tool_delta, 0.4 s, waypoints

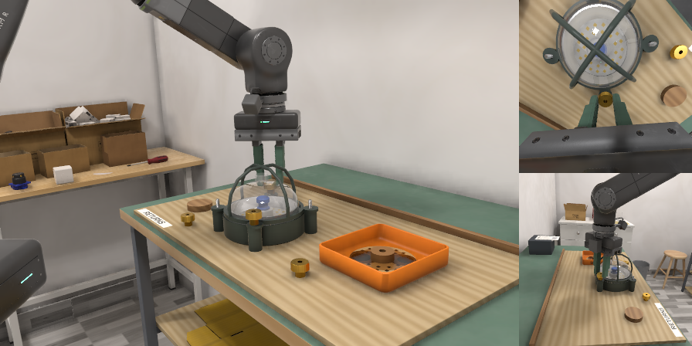R 9 219 831, 0 100 0, -98 0 21, 23. Camera 298, -1 24 97, 100 5 0

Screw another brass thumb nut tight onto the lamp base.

R499500500500500572515
